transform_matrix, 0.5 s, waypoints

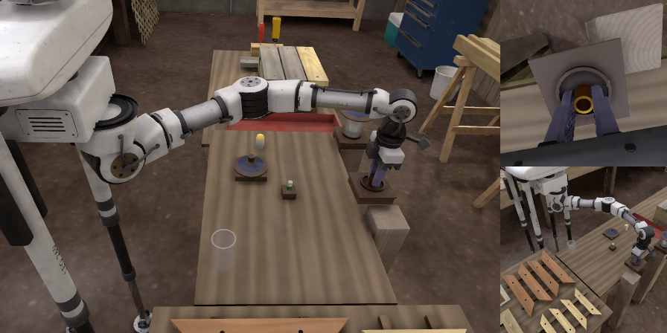R 887 95 111, -1 -1 -100, 1 -100 1, 20. Base. Camera 479 -608 720, 7 77 -63, 100 -5 5
matrix: 1.000 0.006 -0.012 0.887 0.006 -1.000 -0.005 0.095 -0.012 0.005 -1.000 0.111; gripper: 0.020
base: 0.000 0.000 0.000

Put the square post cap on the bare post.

matrix: 1.000 -0.013 -0.008 0.906 -0.013 -1.000 -0.002 0.055 -0.008 0.002 -1.000 0.106; gripper: 0.000
